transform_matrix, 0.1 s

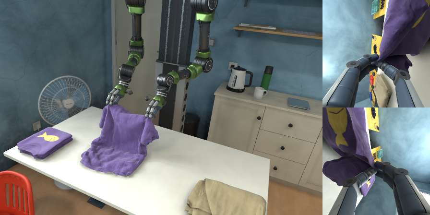R 493 -132 232, 92 0 -39, 39 0 92, 0, tips 0 -5 146, 12 4 146, -12 5 147. L 502 126 227, 92 0 -39, -39 0 -92, 0, tips 0 6 145, 12 -2 147, -12 -4 147. Base. Camera 1487 611 798, -83 -36 -42, -42 90 7
right matrix: -0.002 0.390 0.921 0.493 1.000 -0.003 0.003 -0.132 0.004 0.921 -0.390 0.232; gripper: 0.000; thumb: 0.000 -0.005 0.146; index: 0.012 0.004 0.146; middle: -0.012 0.005 0.147
left matrix: 0.002 -0.391 0.920 0.502 -1.000 -0.003 0.001 0.126 0.002 -0.920 -0.391 0.227; gripper: 0.000; thumb: 0.000 0.006 0.145; index: 0.012 -0.002 0.147; middle: -0.012 -0.004 0.147
base: 0.000 0.000 0.000

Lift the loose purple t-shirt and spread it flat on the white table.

right matrix: -0.006 0.409 0.913 0.456 1.000 -0.001 0.007 -0.132 0.003 0.913 -0.409 0.197; thumb: 0.000 0.022 0.129; index: 0.012 -0.015 0.135; middle: -0.012 -0.019 0.135
left matrix: 0.001 -0.413 0.911 0.465 -1.000 -0.002 0.001 0.127 0.001 -0.911 -0.413 0.191; thumb: 0.000 -0.021 0.129; index: 0.012 0.020 0.134; middle: -0.012 0.016 0.135
